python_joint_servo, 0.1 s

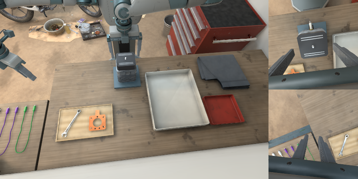R joints 124 67 -113 94 -77 98 -123, 558 -511 227, 0 0 -100, 52 85 0, 33. L joints 118 15 -97 108 -64 83 -91, 481 -20 242, 1 0 -100, 1 100 0, 128. Torso joints 670. Base. Camera 973 -44 813, -43 7 -90, 12 99 2
right.servo_j([2.170, 1.166, -1.976, 1.637, -1.338, 1.705, -2.155])
right.gripper.move(0.033)
left.servo_j([2.061, 0.261, -1.688, 1.888, -1.123, 1.442, -1.580])
left.gripper.move(0.128)
torso.move(0.670)
base.move(0.000, 0.000, 0.000)

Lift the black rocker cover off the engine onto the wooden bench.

left.servo_j([2.028, 0.259, -1.709, 1.910, -1.164, 1.415, -1.570])
